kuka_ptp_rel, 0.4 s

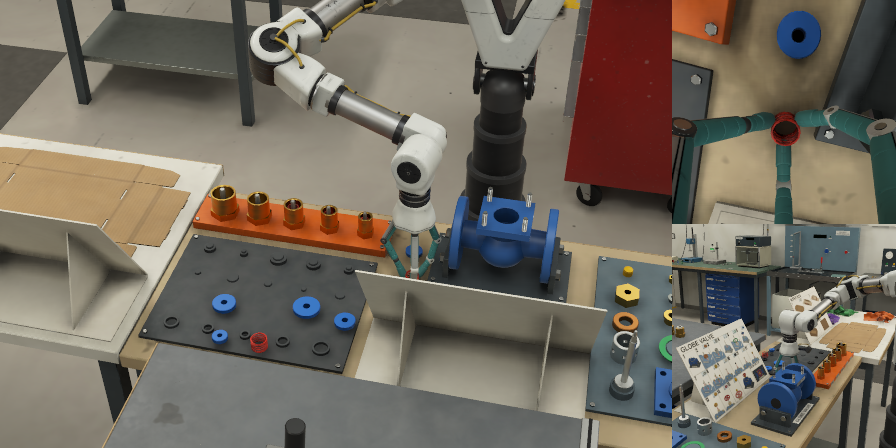R joints 76 42 -102 116 69 -76 4, 488 -122 9, 0 0 -100, 27 96 0, 22, tips 0 -16 198, 16 9 199, -16 9 199. Torso joints 386. Base. Camera 2001 115 1445, -74 -19 -65, -24 97 -2

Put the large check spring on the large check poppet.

PTP_REL {A1 1.47, A2 0.96, A3 1.08, A4 1.65, A5 1.72, A6 -1.51, A7 -0.03}
GRIP(7.4)
SET_thumb({thumb_x 0.0, thumb_y -0.9, thumb_z 1.1})
SET_index({index_x -1.1, index_y -0.7, index_z -0.5})
